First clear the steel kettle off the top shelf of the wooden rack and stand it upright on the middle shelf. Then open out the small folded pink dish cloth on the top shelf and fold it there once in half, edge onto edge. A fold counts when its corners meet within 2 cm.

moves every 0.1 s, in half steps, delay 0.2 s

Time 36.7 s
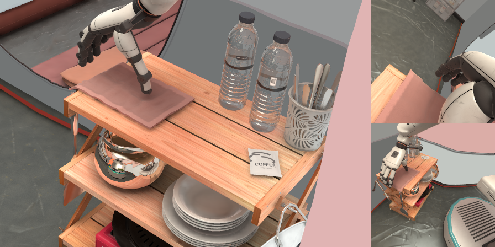C536 R476686539507600501420505560136t521476670i530658671m506658673r482658668l460654641e451573446

hold
hold
R496498502502500498500t500501501m500499501l500496503
R492498504504500496500t500506504i500494504m500493504r500494504l500489507
R488498503t500512506i500489506m500488505r500489505l500485509
R490496506500500498500t500513505i500488506m500487504r500488504
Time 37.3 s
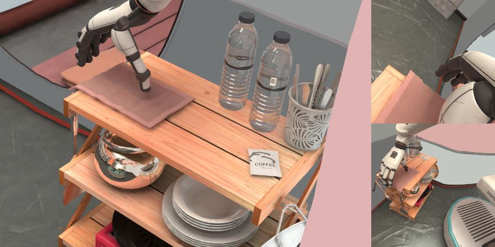C536 R476686540509600501420507560136t521476670i530658671m506658673r482658668l460652643e450571446

R490498506t500514503i500487504m500489502r500488502l500492504
R490498506t500510501i500490501m500489500r500489501l501491504
R490498504498500498500t500504500i500490500m500488500r500487500l501491504
R490496506t500502500i500490500m500488500r500488500l501490504
R490496508500500498500t500506500i500488500m500488500r500489500l500490502
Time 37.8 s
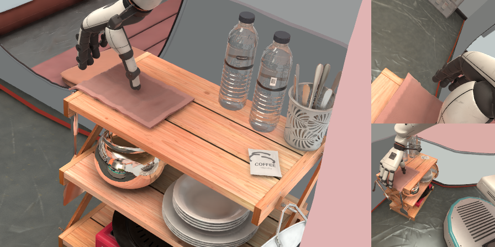C536 R473686542510599501420508560123t521494677i530639678m506639678r482640673l461634652e448571447

R490498506500500498500t500512500i500488500m500488500r500488500l500489501
R490500506498500498500t500512500i500489500m500488500r500488500l500491500
R490500506498500498500t500512500i500488500m500488500r500488500l499496498
R490500506498500496500t500512500i500488500m500488500r500488500l499494499
R490498506t500511500i500488500m500488500r500488500l500490500
